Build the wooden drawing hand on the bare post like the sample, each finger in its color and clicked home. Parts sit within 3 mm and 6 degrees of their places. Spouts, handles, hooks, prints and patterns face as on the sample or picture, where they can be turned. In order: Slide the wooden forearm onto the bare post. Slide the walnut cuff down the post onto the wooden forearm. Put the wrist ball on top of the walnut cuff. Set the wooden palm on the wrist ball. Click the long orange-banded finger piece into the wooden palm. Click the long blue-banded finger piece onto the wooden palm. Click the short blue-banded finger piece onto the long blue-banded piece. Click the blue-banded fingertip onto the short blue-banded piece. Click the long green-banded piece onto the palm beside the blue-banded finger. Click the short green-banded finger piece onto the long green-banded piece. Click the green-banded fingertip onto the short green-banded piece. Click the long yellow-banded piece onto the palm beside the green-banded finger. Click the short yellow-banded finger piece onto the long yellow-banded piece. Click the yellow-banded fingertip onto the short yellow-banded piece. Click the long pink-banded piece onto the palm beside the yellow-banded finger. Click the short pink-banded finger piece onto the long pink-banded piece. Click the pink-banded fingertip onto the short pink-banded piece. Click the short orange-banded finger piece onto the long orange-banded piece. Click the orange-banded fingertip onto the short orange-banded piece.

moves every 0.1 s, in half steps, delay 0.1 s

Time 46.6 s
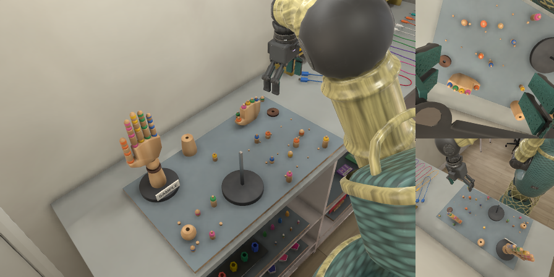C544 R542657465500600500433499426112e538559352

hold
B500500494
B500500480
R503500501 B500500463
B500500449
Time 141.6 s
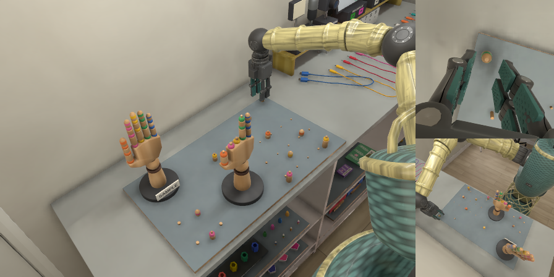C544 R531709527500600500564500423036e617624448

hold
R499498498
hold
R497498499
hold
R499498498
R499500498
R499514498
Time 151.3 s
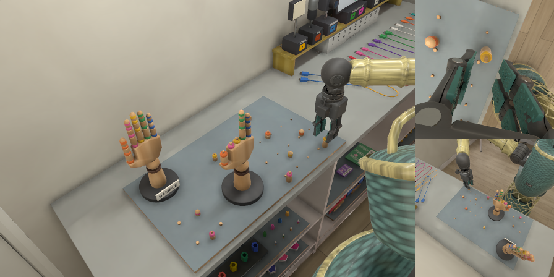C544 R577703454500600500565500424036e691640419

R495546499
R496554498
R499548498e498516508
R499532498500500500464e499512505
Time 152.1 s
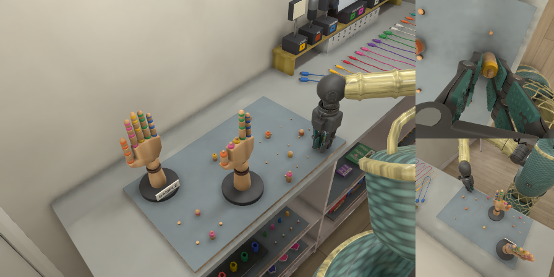C544 R576716454500600500564500423018e690643421

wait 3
R500480500
R498460497
R486438485
R471424471
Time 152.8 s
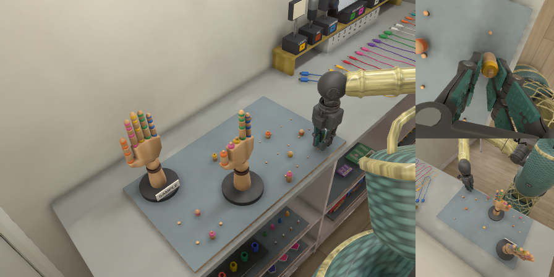C544 R576710453500600500564500423018e690640420

R454420455
R444426443e459434506
R437432438e452432506
R433438435e445426503
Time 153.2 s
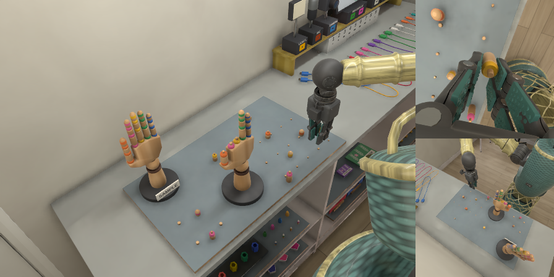C544 R566694443500600501564500423018e681625421

R431442432e442424500
R428442431e436426499
R425446433e432428496
R423448434e429428494
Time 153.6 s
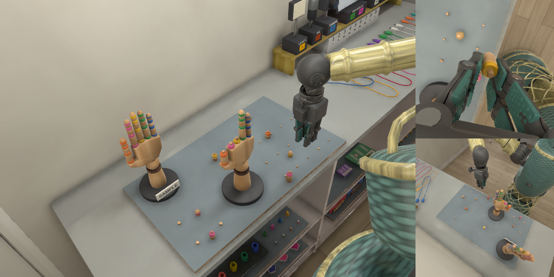C544 R551681429501600501564500423018e667608420

R423448434e425430492
R421450435e424432490
R418452437e420436488
R414452440e416440485
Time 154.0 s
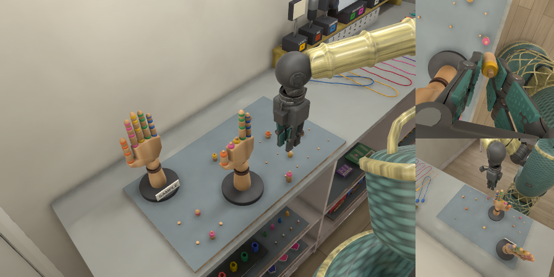C544 R535670415501600500564500423018e650592417

R412450443e415444483
R411452449e412448483
R406454461e409456485
R403456479e409466489
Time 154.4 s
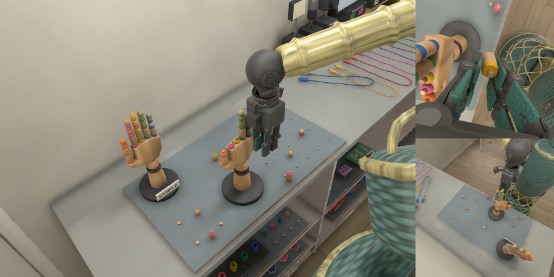C544 R516660403501600500564500423018e630581413

R413466515
R430478547
R459490555
R483498545
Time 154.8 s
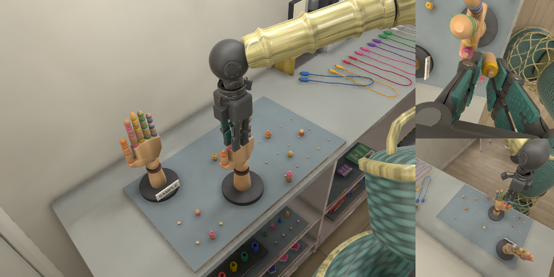C544 R499653407501600499564499423018e617579414

R497500523
R500500507
hold
hold
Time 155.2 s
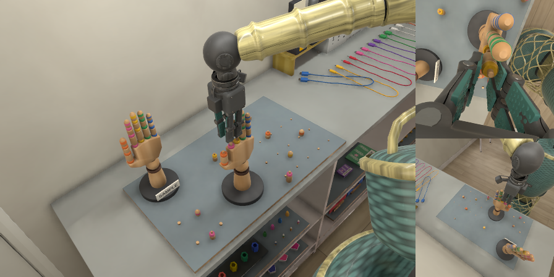C544 R498653412500600500564500423018e616579415

R500500500500498500500
hold
R501502502
R505506504
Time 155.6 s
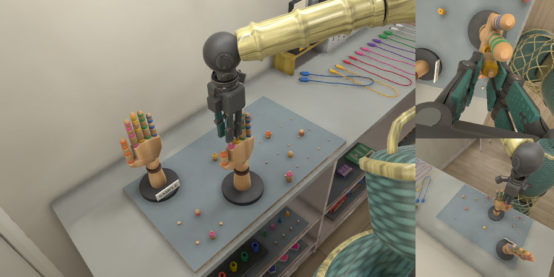C544 R498653412500600500565500424018e617580415

R507512503
R503512501
R500512500
R500514500e500506507
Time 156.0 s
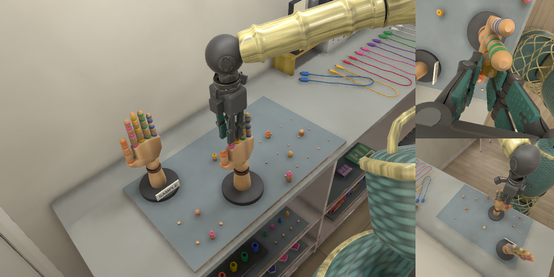C544 R499655412500600500565500424018e617580416

R500516500e501508509
R500516500e500506507
R499518498
R499526498
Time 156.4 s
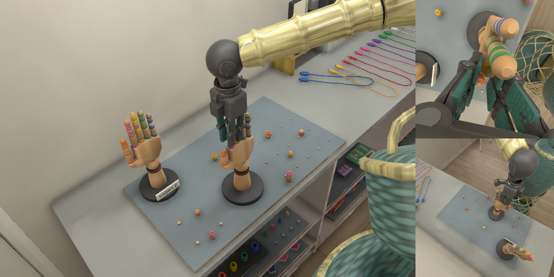C544 R499658412500600500565500424018e617581417

R500530500
hold
hold
R500514500
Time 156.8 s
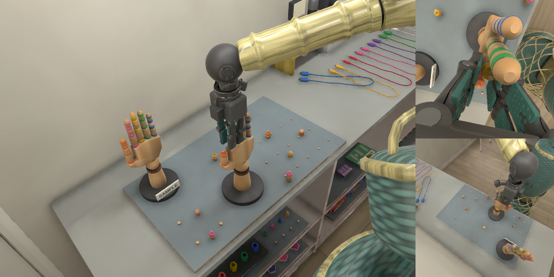C544 R499660412501600501564500424018e616581417

hold
hold
R500506500
R500500500498500501518
R500498500
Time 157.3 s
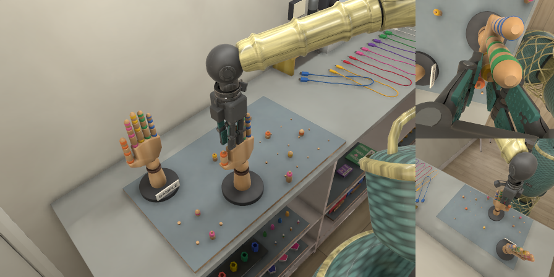C544 R499661412500600500565500424024e617581417

hold
hold
hold
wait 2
R500480500
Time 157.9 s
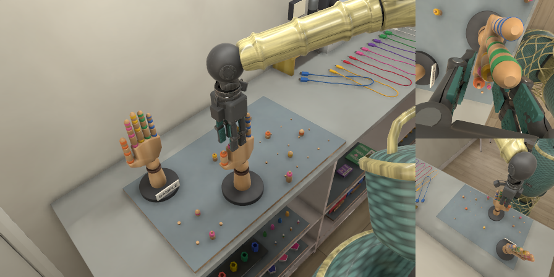C544 R499660412500600500565500424036e617581417

R493464497
R463470485e466488490
R432492476e431488495
R414520493e412496502
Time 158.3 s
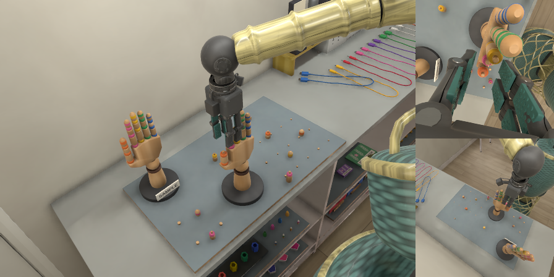C544 R492655410500600500565500424036e610579415

R417540517e414510512
R438556544e434526526
R461568563e458534535
R482574574e476538538
